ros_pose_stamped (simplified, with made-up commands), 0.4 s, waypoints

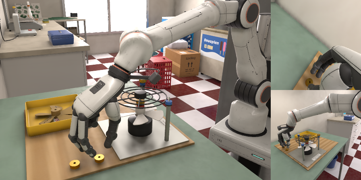R 745 -152 884, -2 0 -100, 97 -24 -2, 29, tips 21 41 176, 34 92 178, 9 92 178, -14 58 93, -30 56 84. Base. Camera 1065 313 1272, -65 -66 -37, -71 70 0
pose: {position: {x: 0.7445, y: -0.1519, z: 0.8840}, orientation: {x: -0.787, y: -0.617, z: 0.007, w: 0.004}}
gripper: {position: 0.0293}
thumb: {thumb_x: 0.0208, thumb_y: 0.0412, thumb_z: 0.1762}
index: {index_x: 0.0340, index_y: 0.0917, index_z: 0.1777}
middle: {middle_x: 0.0087, middle_y: 0.0919, middle_z: 0.1780}
ring: {ring_x: -0.0140, ring_y: 0.0575, ring_z: 0.0932}
little: {little_x: -0.0299, little_y: 0.0556, little_z: 0.0843}
base: {forward: 0.0000, left: 0.0000, turn_left: 0.000}

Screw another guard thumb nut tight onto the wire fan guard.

pose: {position: {x: 0.7444, y: -0.1535, z: 0.8697}, orientation: {x: -0.765, y: -0.644, z: -0.002, w: 0.001}}
thumb: {thumb_x: 0.0212, thumb_y: 0.0413, thumb_z: 0.1760}
index: {index_x: 0.0344, index_y: 0.0922, index_z: 0.1777}
middle: {middle_x: 0.0087, middle_y: 0.0927, middle_z: 0.1775}
ring: {ring_x: -0.0140, ring_y: 0.0575, ring_z: 0.0933}
little: {little_x: -0.0296, little_y: 0.0556, little_z: 0.0843}
base: {forward: -0.0001, left: 0.0000, turn_left: 0.000}
